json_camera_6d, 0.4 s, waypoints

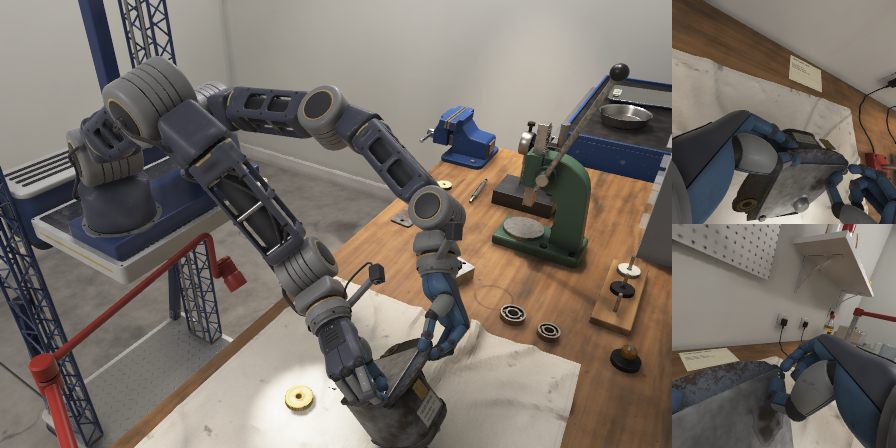R 63 225 684, 60 80 5, -14 17 -98, 6, tips 15 26 90, 15 53 92, 6 36 62, -8 34 55. L 130 175 746, -58 65 -49, -70 -71 -10, 0, tips 12 -34 104, 18 -45 104, 5 -45 105, -10 -45 102. Camera 704, -1 -84 -54
{"right": {"position": [0.063, 0.225, 0.684], "rotation": [0.791, -0.574, -0.212, -0.140, 0.167, -0.976], "gripper": 0.006, "thumb": [0.015, 0.026, 0.090], "index": [0.015, 0.053, 0.092], "middle": [0.006, 0.036, 0.062], "ring": [-0.008, 0.034, 0.055]}, "left": {"position": [0.130, 0.175, 0.746], "rotation": [0.414, -0.283, -0.865, -0.698, -0.709, -0.102], "gripper": 0.000, "thumb": [0.012, -0.034, 0.104], "index": [0.018, -0.045, 0.104], "middle": [0.005, -0.045, 0.105], "ring": [-0.010, -0.045, 0.102]}}

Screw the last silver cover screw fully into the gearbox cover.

{"right": {"position": [0.062, 0.225, 0.683], "rotation": [0.790, -0.574, -0.214, -0.143, 0.168, -0.975], "gripper": 0.001, "thumb": [0.015, 0.030, 0.091], "index": [0.016, 0.048, 0.092], "middle": [0.006, 0.036, 0.062], "ring": [-0.008, 0.034, 0.055]}, "left": {"position": [0.127, 0.182, 0.749], "rotation": [0.414, -0.272, -0.869, -0.696, -0.710, -0.109], "gripper": 0.000, "thumb": [0.013, -0.072, 0.080], "index": [0.016, -0.027, 0.094], "middle": [0.004, -0.037, 0.101], "ring": [-0.009, -0.038, 0.098]}}
